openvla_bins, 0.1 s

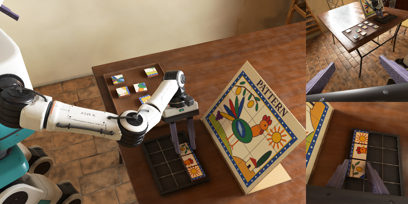R 118 167 1273, 17 95 26, -94 24 -23, 49. L -600 -313 1447, 82 48 30, -18 72 -66, 128. Camera 1066, 0 -69 -72

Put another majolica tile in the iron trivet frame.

128 128 128 128 128 128 127 128 128 128 128 128 128 255
